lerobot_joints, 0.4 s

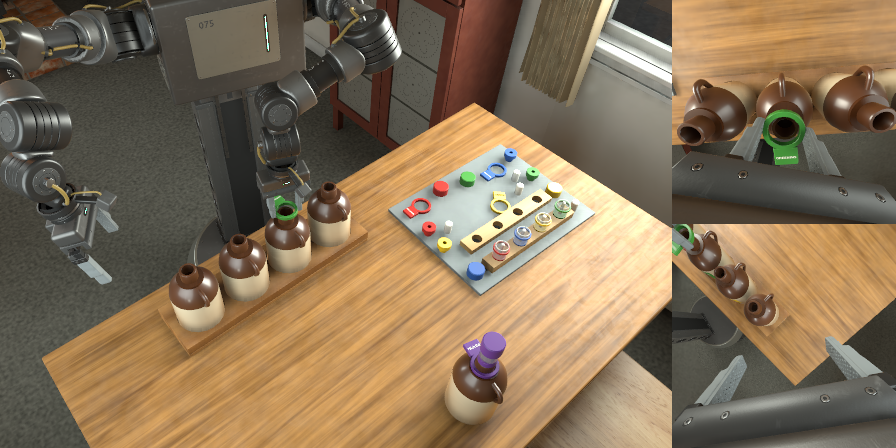R joints 127 39 -132 73 -70 42 -131, 601 -394 389, 6 25 -97, 97 -26 0, 110. L joints 104 -3 -110 93 -68 14 5, 480 -14 218, -1 -1 -100, -2 -100 1, 54. Torso joints 760. Base. Camera 1370 -266 1234, -60 25 -76, 39 92 0
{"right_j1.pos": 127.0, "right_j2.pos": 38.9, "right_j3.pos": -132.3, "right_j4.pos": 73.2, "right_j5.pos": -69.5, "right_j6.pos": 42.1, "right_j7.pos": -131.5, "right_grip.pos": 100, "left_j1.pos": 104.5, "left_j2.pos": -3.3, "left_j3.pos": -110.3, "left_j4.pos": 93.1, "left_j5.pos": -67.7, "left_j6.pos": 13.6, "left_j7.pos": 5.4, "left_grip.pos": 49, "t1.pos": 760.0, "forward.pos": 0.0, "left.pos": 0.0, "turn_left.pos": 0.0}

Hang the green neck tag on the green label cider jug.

{"right_j1.pos": 127.0, "right_j2.pos": 38.9, "right_j3.pos": -132.2, "right_j4.pos": 73.3, "right_j5.pos": -69.6, "right_j6.pos": 42.1, "right_j7.pos": -131.5, "right_grip.pos": 100, "left_j1.pos": 103.3, "left_j2.pos": -3.6, "left_j3.pos": -111.0, "left_j4.pos": 92.6, "left_j5.pos": -67.2, "left_j6.pos": 12.5, "left_j7.pos": 5.2, "left_grip.pos": 43, "t1.pos": 760.0, "forward.pos": 0.0, "left.pos": 0.0, "turn_left.pos": 0.0}
